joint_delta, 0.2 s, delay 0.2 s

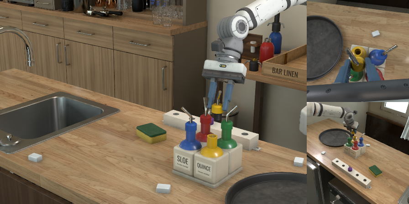R joints 17 34 73 18 46 145, 766 -158 209, 50 9 -86, 16 -99 -1, 31. Torso joints 506. Base. Camera 1950 439 693, -78 -53 -34, -56 83 -1

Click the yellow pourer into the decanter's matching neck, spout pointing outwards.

R488550425486520526469 B500500500
